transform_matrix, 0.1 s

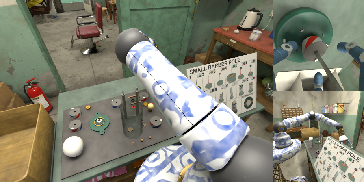R 557 -366 94, -12 -48 -87, -24 -83 50, 84, tips 0 -53 147, 41 24 147, -42 24 147. Base. Camera 101 181 589, 61 -44 -66, -59 -80 -1
matrix: 0.962 -0.245 -0.122 0.557 -0.273 -0.831 -0.485 -0.366 0.017 0.500 -0.866 0.094; gripper: 0.084; thumb: 0.000 -0.053 0.147; index: 0.041 0.024 0.147; middle: -0.042 0.024 0.147
base: 0.000 0.000 0.000

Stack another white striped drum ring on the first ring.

matrix: 0.962 -0.244 -0.126 0.560 -0.274 -0.831 -0.485 -0.351 0.014 0.500 -0.866 0.144; gripper: 0.085; thumb: 0.000 -0.052 0.147; index: 0.044 0.025 0.147; middle: -0.044 0.025 0.147
